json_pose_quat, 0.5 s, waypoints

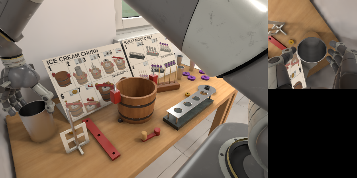R 706 219 138, 1 1 -100, 74 67 2, 108, tips 0 -67 176, 30 64 178, 0 64 178, -30 64 178. Camera 102 248 503, 63 -57 -52, -67 -74 -1
{"arm": {"position": [0.706, 0.219, 0.138], "rotation": [0.004, 0.407, 0.913, 0.009], "gripper": 0.108, "thumb": [0.000, -0.067, 0.176], "index": [0.030, 0.064, 0.178], "middle": [0.000, 0.064, 0.178], "ring": [-0.030, 0.064, 0.178]}}

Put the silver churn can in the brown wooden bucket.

{"arm": {"gripper": 0.082, "thumb": [0.000, -0.059, 0.177], "index": [0.030, 0.052, 0.178], "middle": [0.000, 0.053, 0.178], "ring": [-0.030, 0.052, 0.178]}}
